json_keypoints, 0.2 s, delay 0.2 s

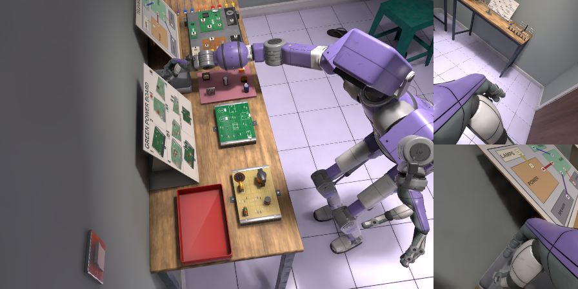R 690 -629 74, 81 15 -57, 18 -98 0, 17, tips 15 25 124, 15 70 125, 7 43 74, -10 40 66. L 352 422 361, 80 20 -57, 44 -83 34, 96, tips 15 12 123, 21 -106 124, 4 -106 125, -13 -107 122. Base. Camera 756 607 1197, -12 -57 -81, -95 31 -8
{"right": {"points": [593.5, -646.4, 142.7, 686.8, -610.9, 73.8, 693.4, -646.8, 73.9], "thumb": [15.2, 24.7, 124.3], "index": [15.1, 69.6, 125.2], "middle": [6.6, 42.9, 73.7], "ring": [-10.0, 40.1, 66.0]}, "left": {"points": [255.8, 397.9, 428.6, 377.7, 373.7, 380.5, 326.1, 469.8, 341.1], "thumb": [15.0, 12.0, 123.1], "index": [21.1, -105.6, 124.2], "middle": [4.0, -106.2, 125.3], "ring": [-12.6, -106.9, 121.5]}, "base": [0.0, 0.0, 0.000]}

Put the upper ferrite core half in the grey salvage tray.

{"right": {"points": [531.1, -600.2, 186.6, 623.5, -555.6, 117.2, 632.4, -616.5, 117.2], "thumb": [15.2, 7.7, 124.3], "index": [15.1, 86.6, 125.2], "middle": [6.6, 42.9, 73.8], "ring": [-10.0, 40.2, 65.2]}, "left": {"points": [255.6, 398.0, 428.6, 377.5, 373.7, 380.5, 325.9, 469.8, 341.1]}}
